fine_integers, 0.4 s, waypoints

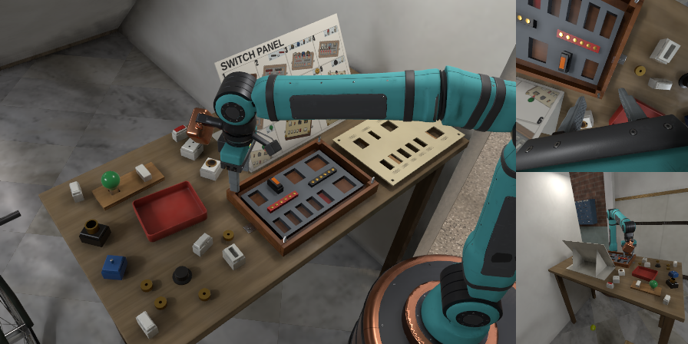R 669 131 948, 0 0 -100, -11 99 0, 59. Base. Camera 349 768 1710, 27 -63 -72, -91 -41 2
66949,13128,94756,-1787,31358,-13,5896,0,0,0

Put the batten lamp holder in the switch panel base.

66961,13155,94747,-1789,31361,-35,5896,5626,10069,-608
